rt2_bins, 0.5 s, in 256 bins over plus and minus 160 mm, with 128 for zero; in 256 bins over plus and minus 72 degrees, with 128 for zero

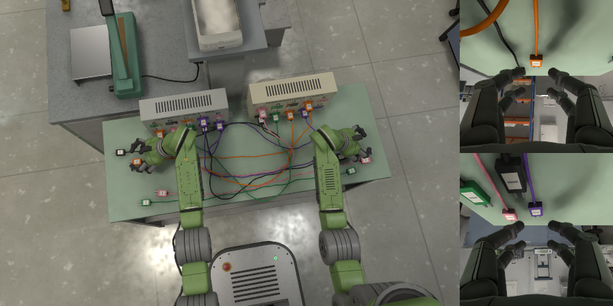R 521 -420 908, 4 -73 -68, 100 5 0, 37, tips 19 -26 147, 18 26 146, -18 26 146, -18 -26 146. L 598 362 906, 6 73 -68, -100 9 0, 36, tips 19 26 147, 18 -27 146, -18 -26 146, -18 26 146. Base. Camera 280 91 2014, 25 -4 -97, -17 -99 0

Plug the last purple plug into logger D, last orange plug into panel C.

0 127 130 105 128 127 137 181 128 128 128 128 128 128 128 128 128 128 128 128 129 134 107 128 128 129 181 128 128 128 128 128 128 128 128 128 128 128 128 128 128 128
